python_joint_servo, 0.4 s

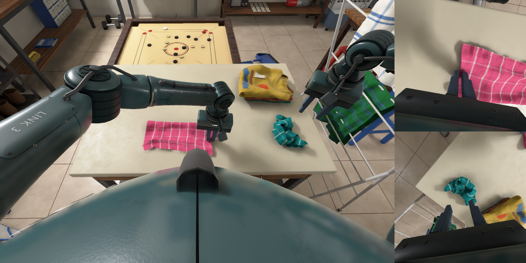R joints 108 63 -125 103 -90 65 -112, 461 -342 942, 11 0 -99, 48 88 5, 40. L joints 74 -5 -109 60 84 -70 63, 464 -50 794, 0 7 -100, 10 99 7, 8. Torso joints 435. Base. Head 0 55. Camera 101 0 1352, 57 0 -82, 0 -100 0
right.servo_j([1.894, 1.093, -2.185, 1.801, -1.566, 1.139, -1.961])
right.gripper.move(0.040)
left.servo_j([1.299, -0.083, -1.910, 1.043, 1.459, -1.228, 1.104])
left.gripper.move(0.008)
torso.move(0.435)
base.move(0.000, 0.000, 0.000)
head.move(0.001, 0.961)

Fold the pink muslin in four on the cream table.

right.servo_j([1.893, 1.091, -2.184, 1.799, -1.565, 1.139, -1.962])
left.servo_j([1.298, -0.078, -1.911, 1.045, 1.458, -1.226, 1.103])
left.gripper.move(0.005)
